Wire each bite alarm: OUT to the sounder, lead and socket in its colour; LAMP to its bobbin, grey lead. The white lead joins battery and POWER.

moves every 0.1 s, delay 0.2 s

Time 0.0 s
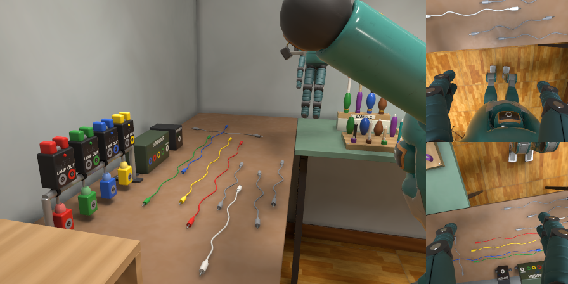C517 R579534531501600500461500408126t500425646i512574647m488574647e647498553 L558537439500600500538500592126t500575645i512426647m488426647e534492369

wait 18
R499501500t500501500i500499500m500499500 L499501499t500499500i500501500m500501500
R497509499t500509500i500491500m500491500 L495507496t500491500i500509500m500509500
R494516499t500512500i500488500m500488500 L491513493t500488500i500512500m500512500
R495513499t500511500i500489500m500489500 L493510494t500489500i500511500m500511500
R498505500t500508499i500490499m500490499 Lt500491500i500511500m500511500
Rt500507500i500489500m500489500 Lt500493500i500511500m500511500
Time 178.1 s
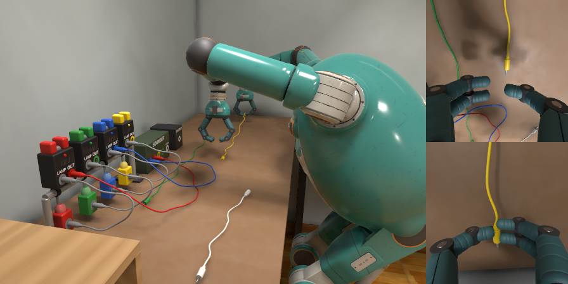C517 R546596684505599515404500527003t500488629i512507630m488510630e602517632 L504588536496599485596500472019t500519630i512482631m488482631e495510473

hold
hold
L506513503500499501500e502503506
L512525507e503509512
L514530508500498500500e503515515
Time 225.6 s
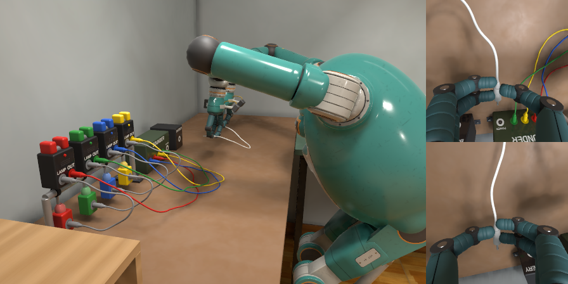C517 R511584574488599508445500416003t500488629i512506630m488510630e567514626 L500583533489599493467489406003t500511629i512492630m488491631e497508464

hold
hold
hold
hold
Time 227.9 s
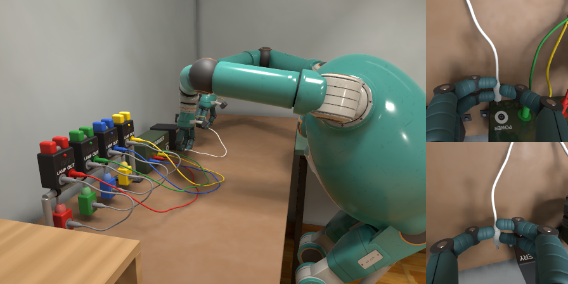C517 R494586578487599509445500416003t500488629i512506630m488510630e559518621 L474598539488599493467489406003t500511629i512492630m488491631e496523471

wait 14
L498500500
L496499500
L495498500
L495498500
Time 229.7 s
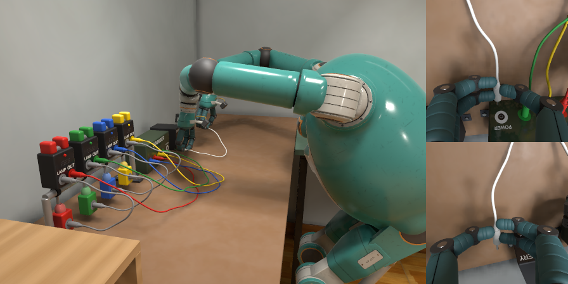C517 R495586578487599509445500416003t500488629i512506631m488510630e559518621 L474598539488599493467489406003t500511629i512492630m488491631e496523471

L494498500
L494499500
L494499500
L495498500
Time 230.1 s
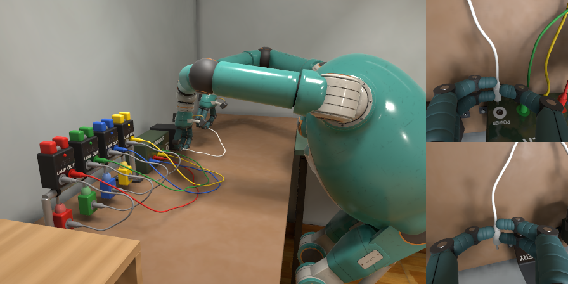C517 R495586578487599509445500416003t500488629i512506631m488510630e559518621 L472597539488599493467489406003t500511629i512492630m488491631e496523472

L495499500
L495500501
L495501501
L495502501
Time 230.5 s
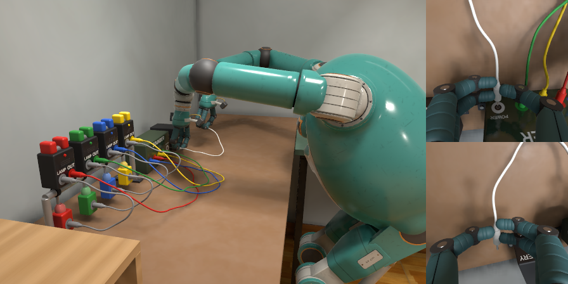C517 R495586578487599509445500416003t500488629i512506631m488510630e559518621 L469596539488599493467489406003t500511629i512492630m488491631e497523472

L494501501
L494500501
L494499502
L493499502501500501500t500482488i500514492m500517490
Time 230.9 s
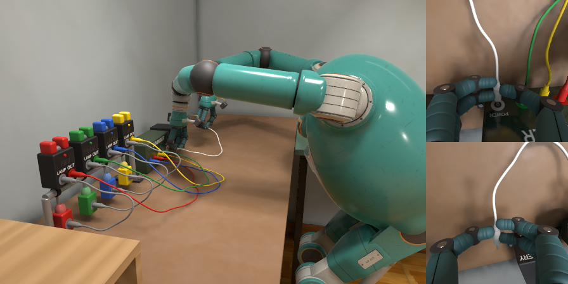C517 R495586578487599509445500416003t500488629i512506631m488510630e559518621 L467597539488599493467489406003t500511629i512492630m488491631e497524473

L492499502t500480485i500515490m500518488
L492499502t500479483i500517489m500520487
L491499502
L489499503
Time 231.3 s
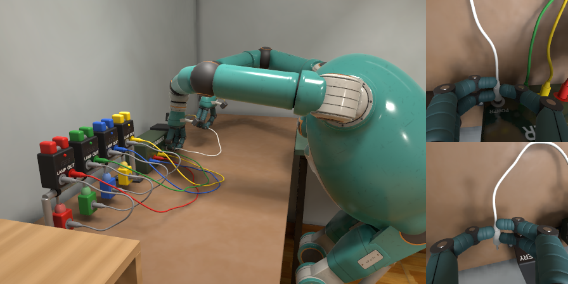C517 R495586578487599509445500416003t500488629i512506631m488510630e559518621 L466597540488599493467490406003t500511630i512492630m488491631e497525474

L489499503
L491498502
L490498502
hold
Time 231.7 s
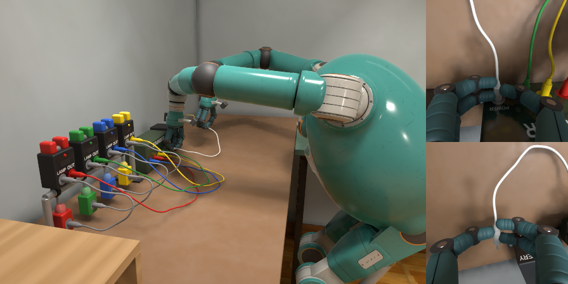C517 R495586578487599509445500416003t500488629i512506631m488510630e559518621 L464597540488599493467490406002t500511630i512492630m488491631e498526475

hold
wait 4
R497502498500497500500 L495499501t500480485i500514490m500517488e501495500
R495502496500495499500 L500499500t500490492i500505495m500507494
R495503495500494499500 Lt500502498i500494499m500496498
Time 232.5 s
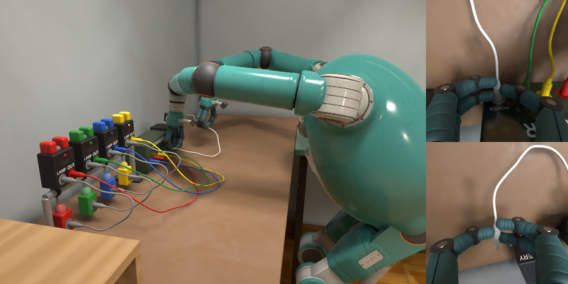C517 R495586578487599509445500416003t500488629i512506631m488510630e559518621 L464597540488599493467490406002t500511630i512492630m488491631e498526476

R496503494499494499500 L500499500500500499500t500507500i500491500m500492499
R496501494499494499500 L500499501t500508501i500490501m500491500
R496501494500494499500 L501498501t500507501i500493502
R496502494500494499500 L506489499500499500500t500503500i500497501m500497500
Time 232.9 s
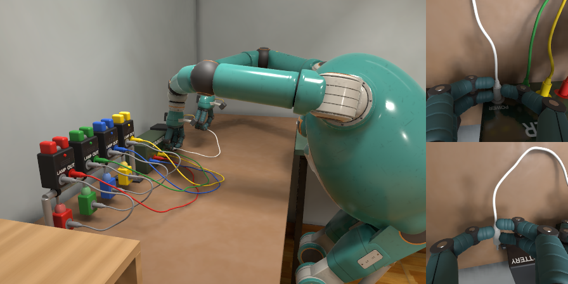C517 R493587576487599507453500412003t500488629i512506631m488510630e557518620 L464596540488599494467490406011t500515629i512486629m488487630e497524475

R496502494500494499500 L511478496500498500500t500501500
R496502494500494500500 L515474487501493500500t500499500i500501500m500501500
R496502494500494500500 L517476477501486500500
R496502494500494499500 L517481472502482500500
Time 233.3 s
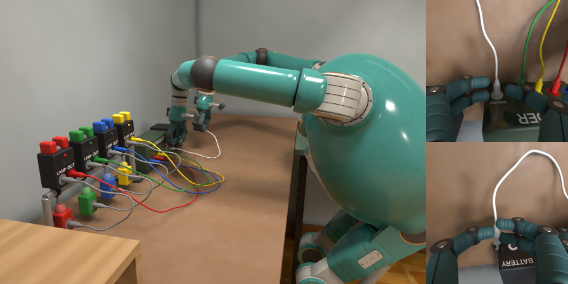C517 R491588573488599506461501408003t500488629i512506631m488510630e554519619 L467591539488599494469490405021t500520629i512482631m488482630e497521473

R496503495500494499500e495499495 L515485471502482500500e497481468
R495504495499494499500 L514487470502482500500
R494505495499494499500 L514487470501481500500
R493506495500494499500 L513488471501481500500
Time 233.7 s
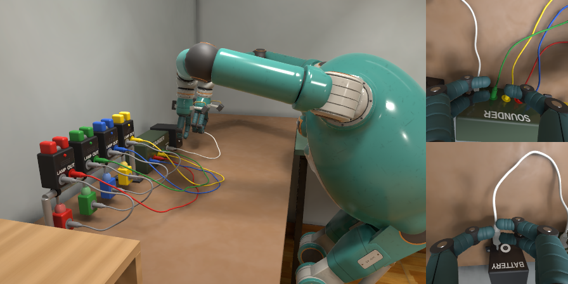C517 R489589571489599504470501405003t500488629i512506631m488510630e552520617 L474583527488599494494493400019t500519629i512483631m488483630e495513460

R492508496500495499500 L513488471501481501500
R493510498500497500500 L514487471501481501500
R494510500500498500500 L514487471501481501500
R495509501 L514487471501481501500e507486472
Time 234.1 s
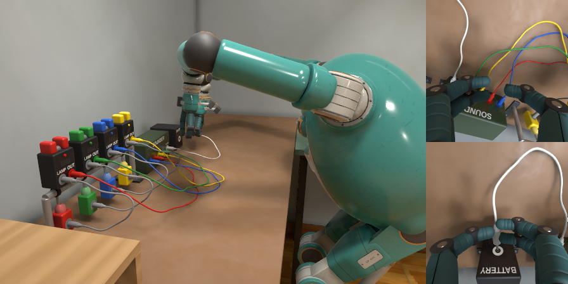C517 R486592569491600503477500403003t500488629i512506631m488510630e549521614 L480577515488599493522496403019t500519629i512483631m488483630e495507447

R495508501 L513488471501482501500e508487472
R495507501 L513488471501482501500e509488473
R496506501 L513489471501482501500
R496506501 L512489475500484501500
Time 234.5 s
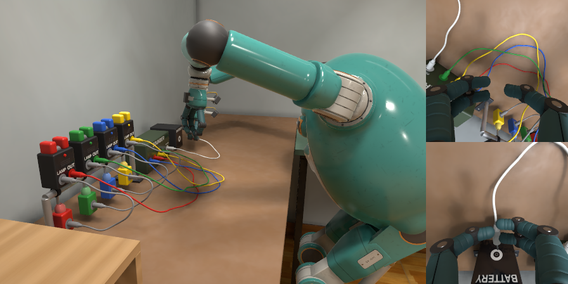C517 R484596569491600503479500402003t500488629i512506631m488510630e548524613 L485572502488599492548499412019t500519629i512483631m488483630e498502434

R497505501 L510491480500487501500
R498503501 L505495488500492500500
hold
L500500500
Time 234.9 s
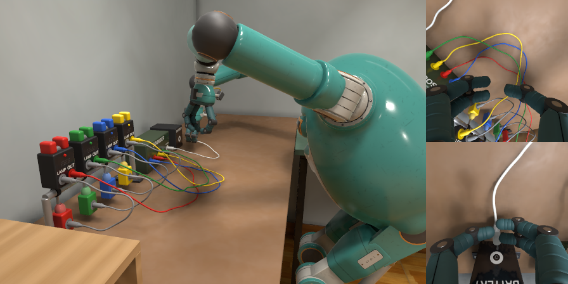C517 R483598570491600503479500402003t500488629i512506631m488510630e547525613 L490567492487599490566501425019t500519629i512483631m488483630e501498424

R500500500
hold
R498499500500501499500
R496499501500502498500
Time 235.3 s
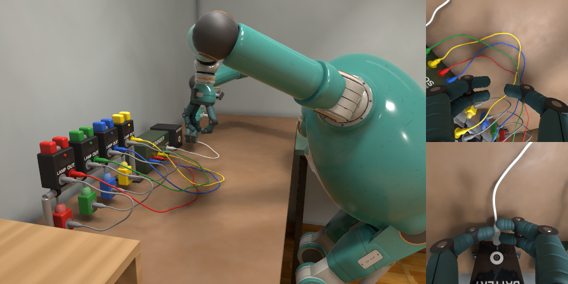C517 R483598570490600503479500402003t500488629i512506631m488510630e547526613 L490567492488599490567500425019t500519629i512483631m488483630e502498423

R494499501499502498500
R494499501499502498500
R495499501499502498500
R495499501500502498500
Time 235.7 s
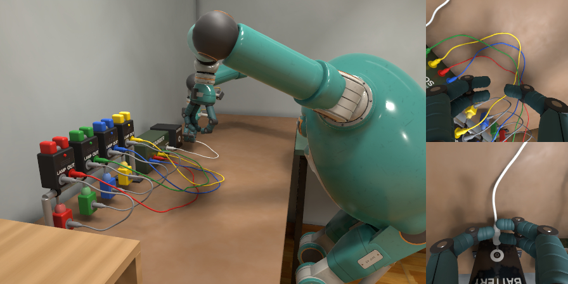C517 R481598570493600502476500403003t500488629i512506631m488510630e546526611 L490567492488599490567500425019t500519629i512483631m488483630e502498423

R495500501
R495501501
R495501502
R495501501
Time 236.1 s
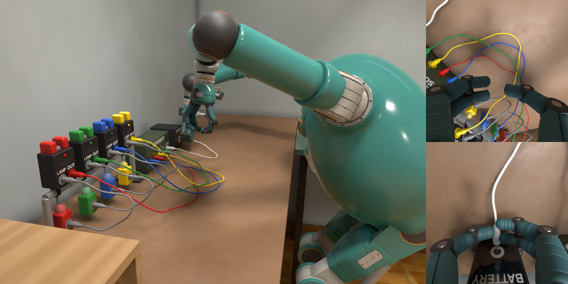C517 R479598571495600502474501403003t500488629i512506631m488510630e544526609 L490567492488599490567500425019t500519629i512483631m488483630e502498423

R495500501
R495499502
R494498502
R493498502t500518487i500485490m500485491
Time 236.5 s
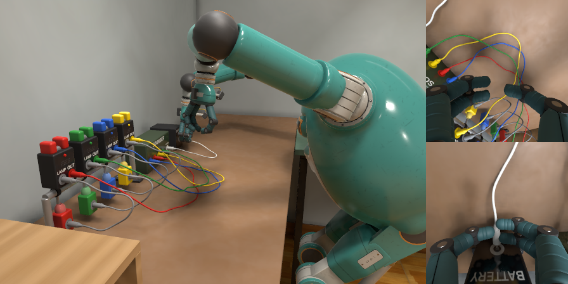C517 R477598571496600502474501403003t500488629i512506631m488510630e543527608 L490567492488599490567500425019t500519629i512483631m488483630e502498423

R492498502t500520485i500484489m500483490
R492498502t500522484i500482488m500482489
R490498503
R489499504t500522483m500482488
